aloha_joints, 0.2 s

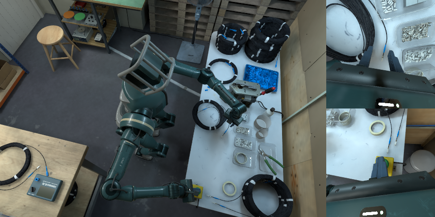R joints 56 99 -74 116 -93 26 -1, 446 -421 862, 67 23 -71, 32 -95 0, 0. L joints 77 6 -71 55 69 -96 108, 576 45 836, 0 0 -100, 89 -47 0, 42. Torso joints 309. Base. Camera 276 -542 2053, -11 43 -90, 97 24 0
[1.336, 0.113, -1.240, 0.962, 1.208, -1.681, 1.878, 0.38, 0.975, 1.724, -1.295, 2.020, -1.615, 0.462, -0.024, 0.00, 0.309, 0.000, 0.000, 0.000]

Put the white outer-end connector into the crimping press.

[1.358, 0.035, -1.239, 0.824, 1.192, -1.654, 1.850, 0.38, 0.975, 1.724, -1.295, 2.020, -1.613, 0.461, -0.026, 0.00, 0.309, 0.000, 0.000, 0.000]
